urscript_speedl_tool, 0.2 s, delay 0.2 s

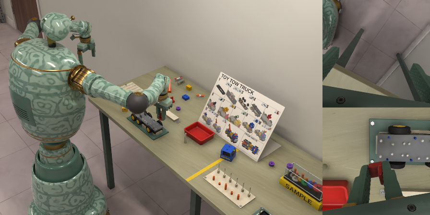R -5 1297 1721, 1 100 -1, -80 1 60, 19. L -459 1258 2267, 0 100 0, 50 0 87, 110. Base. Camera 1410, 0 58 81, 100 0 0

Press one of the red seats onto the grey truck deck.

speedl(in_tool([-0.007, 0.064, 0.075, 0.02, 0.01, 0.39]), a=5) # right
rq_move(255) # right
speedl(in_tool([0.000, 0.000, 0.000, 0.00, 0.00, 0.00]), a=5) # left
rq_move(0) # left
set_base([0.000, 0.000, 0.00])
